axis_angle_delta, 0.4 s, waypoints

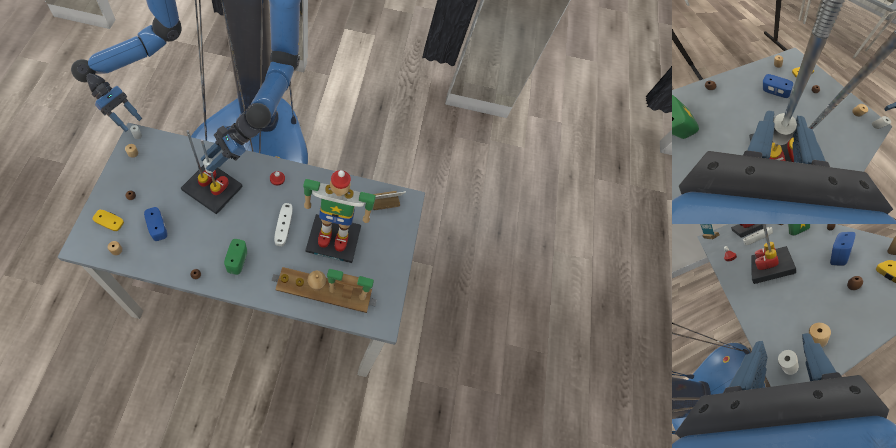R 393 -264 78, 35 75 -56, 91 -42 0, 51. L 545 95 195, 58 -59 -56, -71 -70 0, 29. Base. Camera 1364 632 1637, -44 -6 -89, -24 97 5

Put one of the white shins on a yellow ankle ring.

right position: 0.0 0.0 0.0
left position: -0.1 0.0 -7.7; rotation: 0.66 0.06 0.75 0.1; gripper: 0.0
base: 0.0 0.0 0.0
